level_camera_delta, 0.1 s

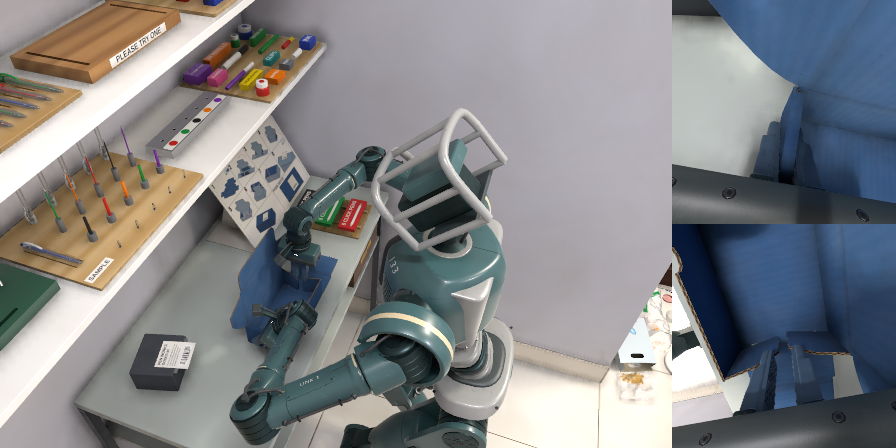R -115 1164 1035, -2 100 -1, -94 -2 35, 17. L -221 1205 848, -61 76 23, 36 1 93, 9. Base. Camera 1984, -1 68 73, 100 1 0

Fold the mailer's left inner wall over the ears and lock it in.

R502503503500506497502 L497519499500499503498 B500500500
